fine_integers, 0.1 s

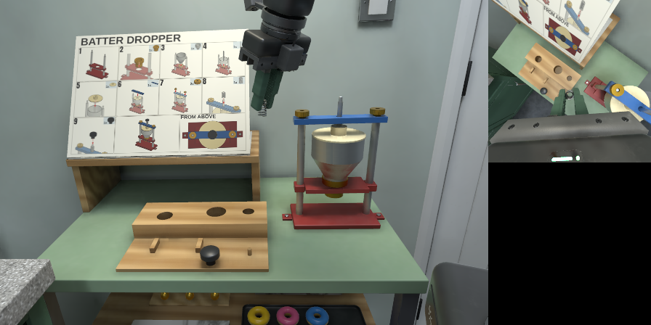R 449 -282 285, 32 -16 -93, -47 -89 0, 15. Camera 246 261 392, 38 -85 -36, -92 -40 -4
44860,-28194,28464,29214,-7218,5429,1514

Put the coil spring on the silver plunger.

41654,-31569,31111,28684,-8570,5272,925
